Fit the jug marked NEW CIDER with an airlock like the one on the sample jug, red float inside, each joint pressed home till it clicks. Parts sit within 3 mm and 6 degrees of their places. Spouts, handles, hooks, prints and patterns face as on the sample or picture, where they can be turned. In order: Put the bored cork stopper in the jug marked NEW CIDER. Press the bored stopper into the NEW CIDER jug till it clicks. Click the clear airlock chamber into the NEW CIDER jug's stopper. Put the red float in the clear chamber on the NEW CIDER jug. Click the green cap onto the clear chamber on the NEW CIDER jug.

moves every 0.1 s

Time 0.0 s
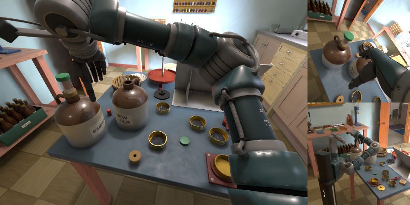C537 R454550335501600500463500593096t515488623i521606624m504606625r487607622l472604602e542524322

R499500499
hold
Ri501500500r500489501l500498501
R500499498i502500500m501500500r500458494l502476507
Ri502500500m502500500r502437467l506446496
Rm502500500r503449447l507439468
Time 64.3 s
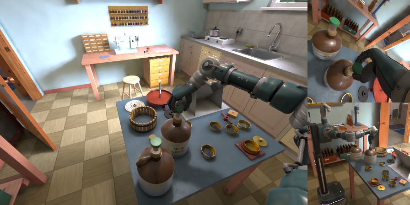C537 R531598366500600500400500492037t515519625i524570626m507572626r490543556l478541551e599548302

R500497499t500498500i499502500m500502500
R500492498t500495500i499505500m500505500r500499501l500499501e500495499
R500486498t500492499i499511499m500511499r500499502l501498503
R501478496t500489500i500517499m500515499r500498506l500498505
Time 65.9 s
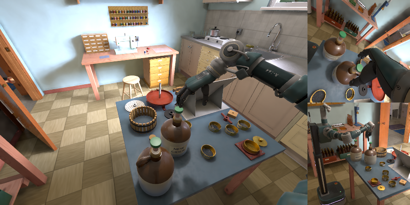C537 R541581355500600500400500493088t515495624i524598625m507598625r490540566l479539560e607548293

hold
hold
hold
hold
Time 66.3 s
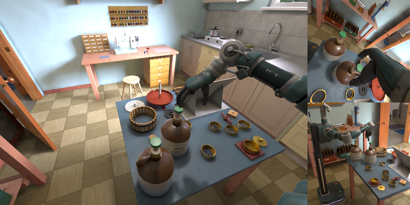C537 R541581355500600500400500493088t515495624i524598625m507598625r490540566l479539560e607548293

done
